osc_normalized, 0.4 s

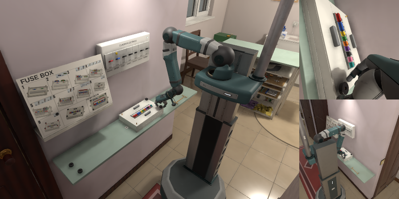R 56 -370 81, -30 -17 -94, 46 -89 1, 22, tips 15 21 124, 15 73 125, 6 43 74. Base. Camera 1018 339 936, -63 -54 -56, -66 75 3

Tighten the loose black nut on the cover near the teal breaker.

[-0.003, -0.001, 0.003, -0.007, 0.005, 0.002, 0.64, -0.001, 0.024, 0.000, 0.000, -0.034, 0.001, 0.000, 0.000, 0.000, 0.000, 0.000, 0.000]
